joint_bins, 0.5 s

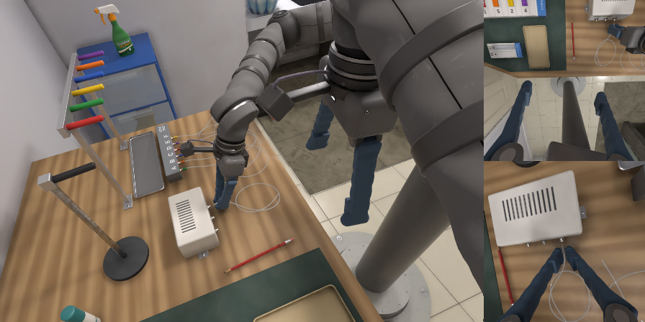R joints 78 15 -89 88 -135 83 -148, 581 57 25, 24 23 -94, 35 -93 -14, 5. L joints 101 49 -70 126 -119 137 -141, 369 192 279, 0 0 -100, 17 -99 0, 124. Camera 469 434 586, 8 -67 -74, -100 -1 -10

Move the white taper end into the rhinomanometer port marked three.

129 127 128 125 129 128 126 0 128 128 128 128 128 128 128 255
